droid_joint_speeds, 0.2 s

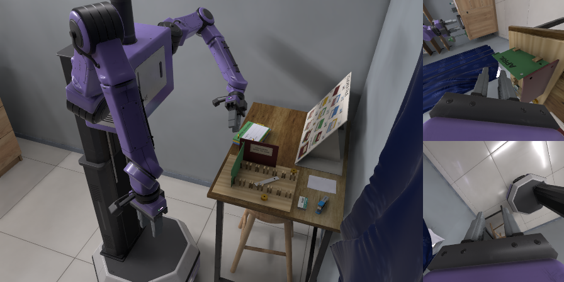R joints 158 14 -28 140 -1 -17 -91, 298 -380 201, 0 0 -100, -94 35 0, 40. L joints 66 89 72 122 -4 -37 -46, 367 188 181, 23 -90 -37, 36 43 -83, 24. Torso joints 812. Base. Camera 659 -935 992, -26 75 -61, 94 33 1

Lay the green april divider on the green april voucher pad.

[0.00, 0.00, 0.00, 0.00, 0.00, 0.00, 0.00, 0.57, 0.43, -0.46, 0.07, -0.16, -1.04, -0.68, 0.83, 0.74, 0.000, 0.000, 0.000, 0.00]
